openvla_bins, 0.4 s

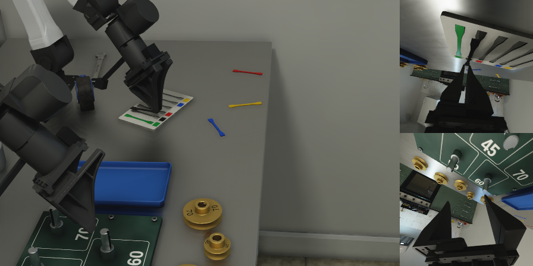R -179 133 986, 66 65 37, -44 -6 90, 75. L -97 -57 1440, 57 82 6, 55 -43 71, 9. Camera 762, -4 -84 -54

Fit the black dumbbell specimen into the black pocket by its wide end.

128 128 128 128 128 128 255 128 131 131 127 134 134 18
